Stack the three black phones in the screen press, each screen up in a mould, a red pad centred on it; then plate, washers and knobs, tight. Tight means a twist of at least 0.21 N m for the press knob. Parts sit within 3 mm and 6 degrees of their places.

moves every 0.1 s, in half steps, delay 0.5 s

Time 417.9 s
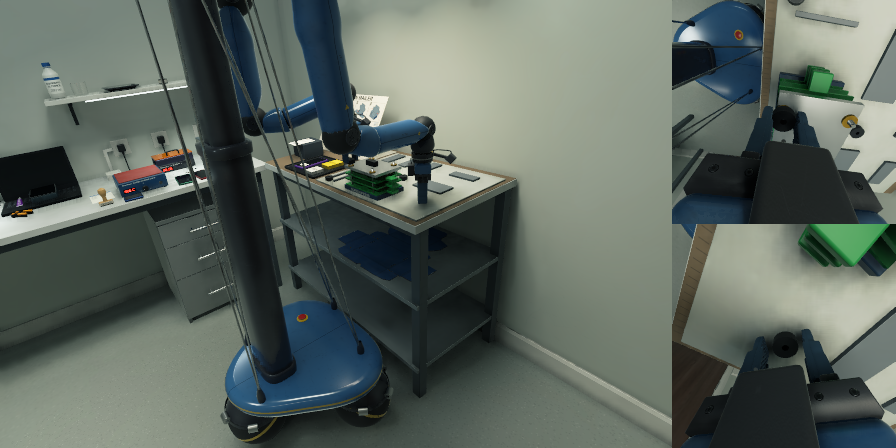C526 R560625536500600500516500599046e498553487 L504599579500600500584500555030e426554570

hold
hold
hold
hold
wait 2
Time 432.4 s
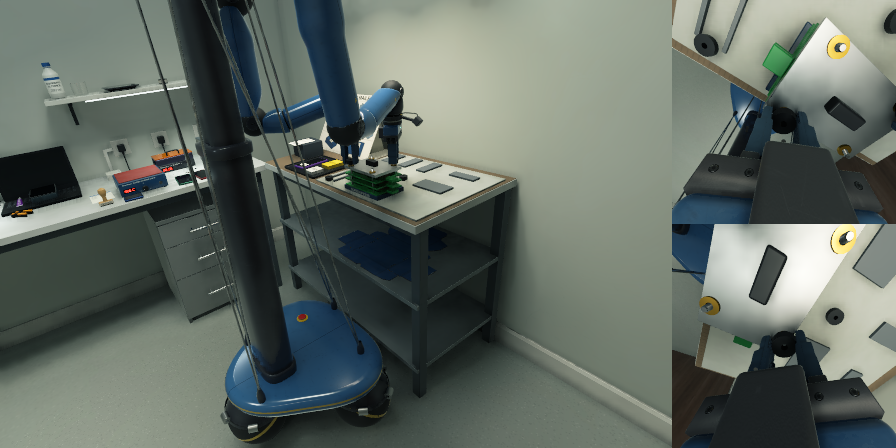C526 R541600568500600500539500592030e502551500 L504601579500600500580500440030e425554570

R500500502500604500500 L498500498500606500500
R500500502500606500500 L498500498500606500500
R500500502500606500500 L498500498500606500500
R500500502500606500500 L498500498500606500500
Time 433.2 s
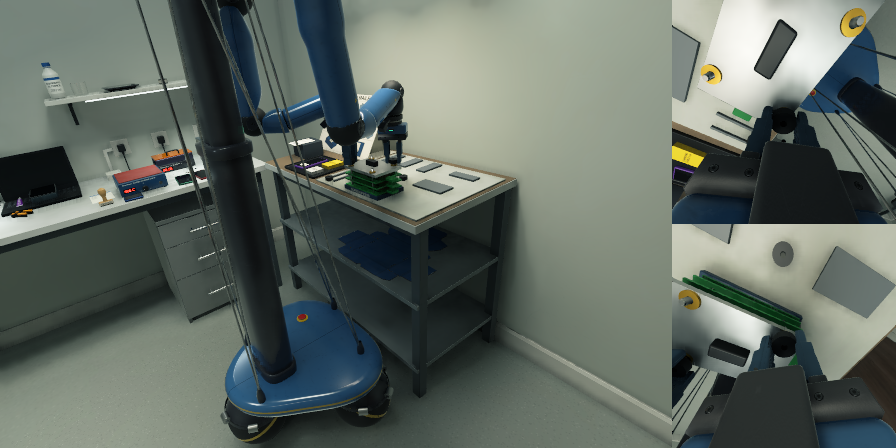C526 R541601568500600500591500459030e501551500 L504601579500600500438500421030e425554570

hold
R500500502500502500500 L500500500500502500500
R500500500
hold
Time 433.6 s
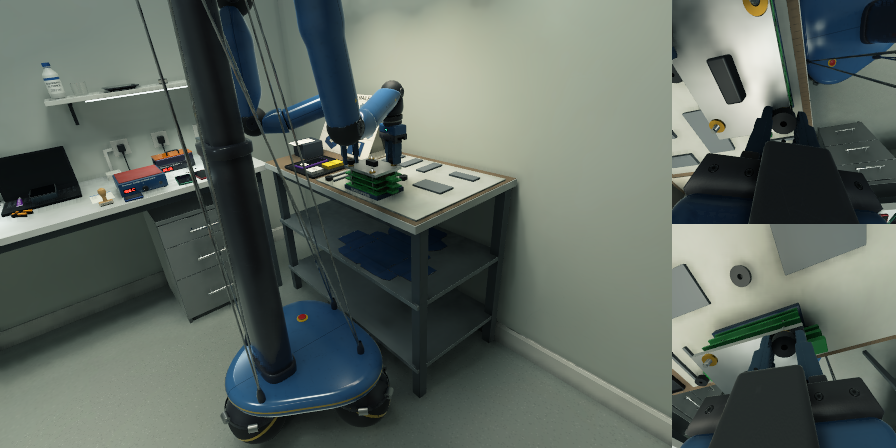C526 R541601568500600500540500408030e501552500 L504601579500600500401500484030e425554570

hold
hold
hold
hold
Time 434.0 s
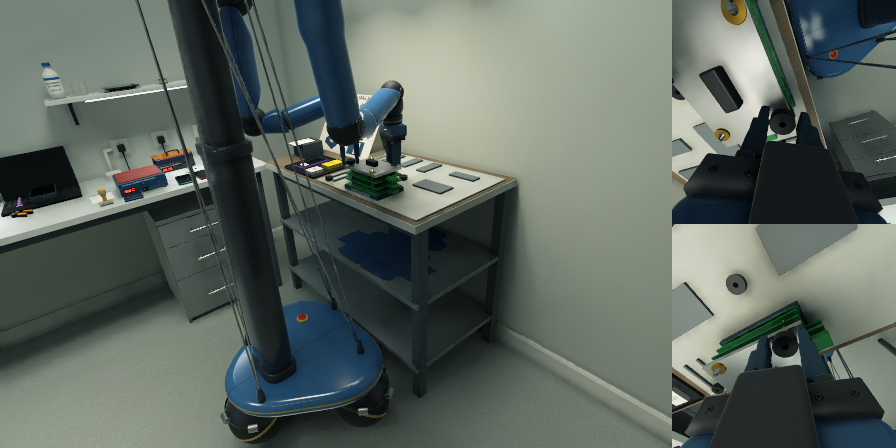C526 R541601569500600500531500405037e501551500 L504601578500600500400500494037e425554570

R500498498
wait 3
R500500500500456500500 L500500500500456500500
R500500500500410500500 L500500500500410500500
R500500500500394500500 L500500500500394500500
R500500500500394500500 L500498500500394500500
R500500500500394500500 L500498500500394500500
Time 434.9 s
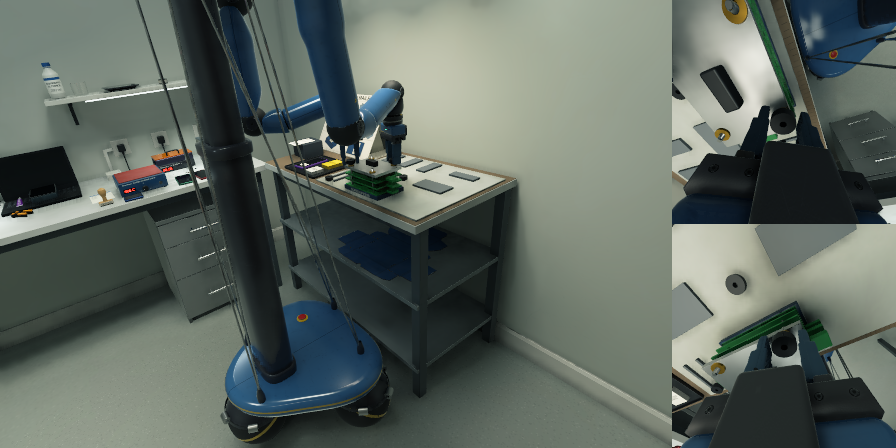C526 R541600568500600500531500405037e501552500 L504601578500600500400500493037e425554570

R498500500500392500500 L500500500500392500500
R498498500500392500500 L500500500500392500500
R500498500500392498500 L498500500500392500500
R500500500500394498500 L498500500500394500500
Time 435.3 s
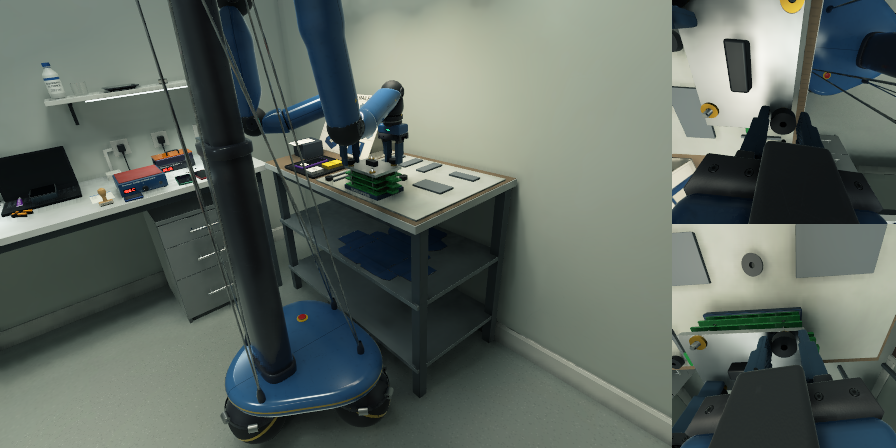C526 R541601568500600500575500434037e501552500 L504601579500600500417500444037e425554570

R500500500500394500500 L500500500500394500500
R500500500500394500500 L500498500500394500500
R500500500500392500500 L500498500500392500500
R500500500500392500500 L500500500500392500500
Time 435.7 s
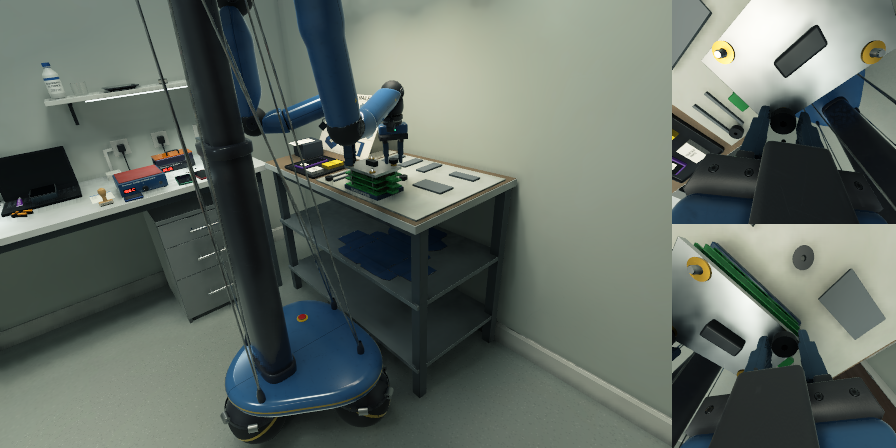C526 R541601568499600500600501509037e502551500 L504601579500600500485500401037e425554570

R500498500500394500500 L500500498500394500500
R500500500500394500500 L500500498500394500500
R500500500500392500482 L500500500500392500482
R500500500500392500500 L500500500500392500500
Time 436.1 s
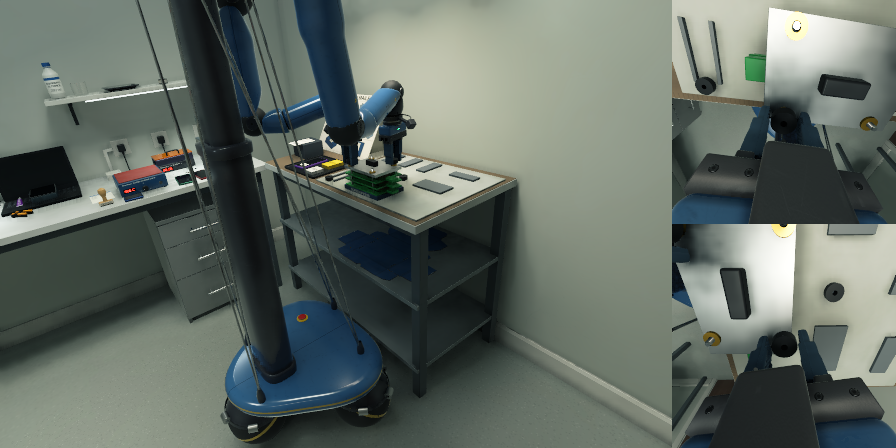C526 R541601568500600500562500578037e501552500 L504601579500600500561500420037e425554570

R500498500500408500500 L500500500500408500500
R500500500500482500500 L500500500500482500500
R500500500500562500500 L500498500500562500500
R500500500500598500500 L498498500500598500500
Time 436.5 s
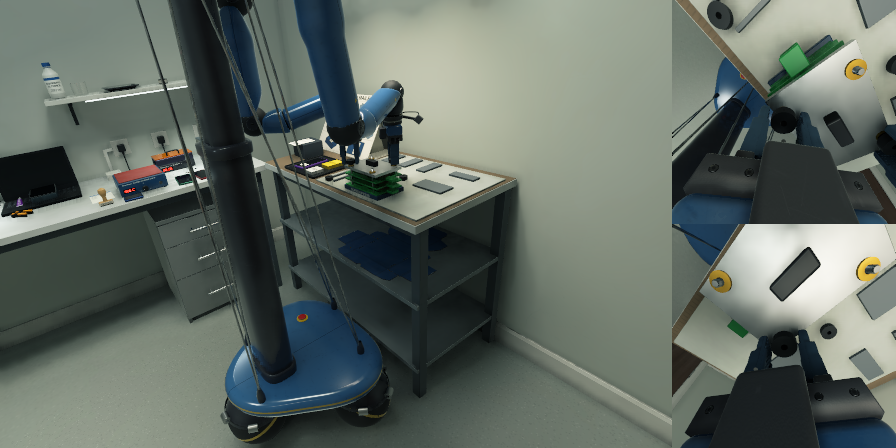C526 R541601568500600500486500599037e501551500 L504601578500600500599500489037e425554570

R500500500500604500500 L498498500500606500500
R500500500500606500500 L498498500500606500500
R500500500500606500500 L498498500500606500500
R500500500500606500500 L500498500500604500500
